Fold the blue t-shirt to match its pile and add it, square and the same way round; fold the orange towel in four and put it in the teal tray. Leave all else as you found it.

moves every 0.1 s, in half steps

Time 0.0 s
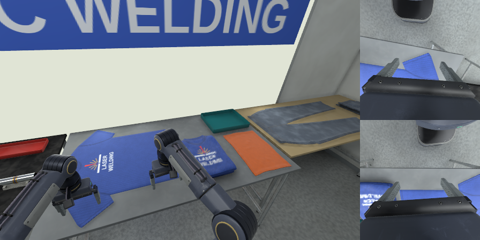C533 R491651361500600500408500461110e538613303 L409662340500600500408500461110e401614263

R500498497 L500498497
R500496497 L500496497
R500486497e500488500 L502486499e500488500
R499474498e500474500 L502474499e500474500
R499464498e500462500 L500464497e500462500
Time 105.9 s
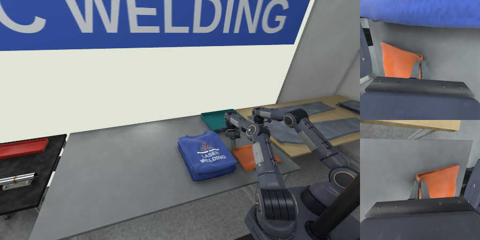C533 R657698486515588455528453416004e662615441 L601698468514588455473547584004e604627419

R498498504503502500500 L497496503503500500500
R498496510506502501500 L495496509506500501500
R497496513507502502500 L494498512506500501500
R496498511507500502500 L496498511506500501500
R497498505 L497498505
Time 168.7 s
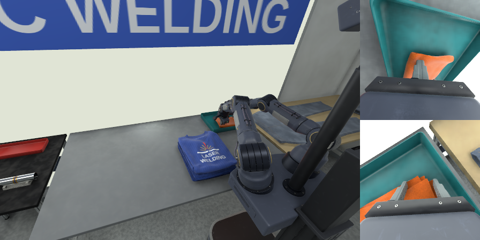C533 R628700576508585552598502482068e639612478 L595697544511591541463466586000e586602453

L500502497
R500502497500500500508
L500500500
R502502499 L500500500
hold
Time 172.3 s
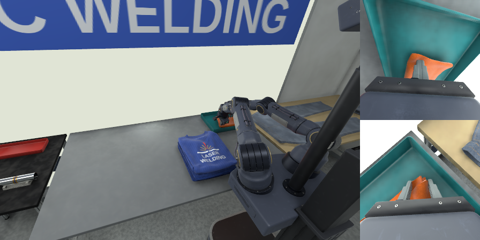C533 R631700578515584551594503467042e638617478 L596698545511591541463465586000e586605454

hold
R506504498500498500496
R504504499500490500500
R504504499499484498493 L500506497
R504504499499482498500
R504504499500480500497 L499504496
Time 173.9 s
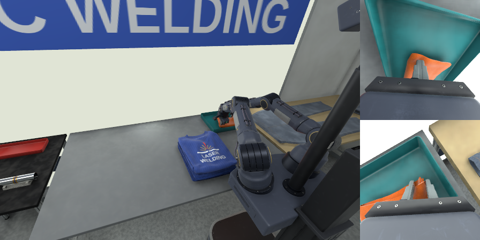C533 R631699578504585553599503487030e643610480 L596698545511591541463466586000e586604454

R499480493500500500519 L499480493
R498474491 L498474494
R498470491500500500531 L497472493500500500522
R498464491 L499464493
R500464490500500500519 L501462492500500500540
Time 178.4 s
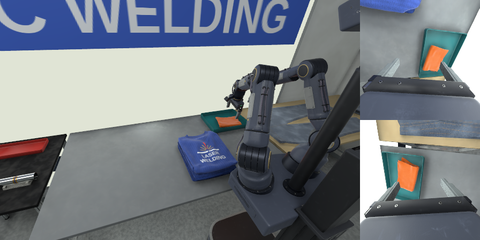C533 R647646530492596526546527415110e658550446 L598646506502596526467476591109e591553420

hold
hold
hold
hold
hold
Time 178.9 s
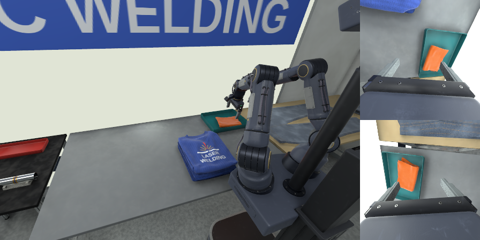C533 R646646530492596526546527415110e658550446 L598646506502596526467476591109e591553420

done
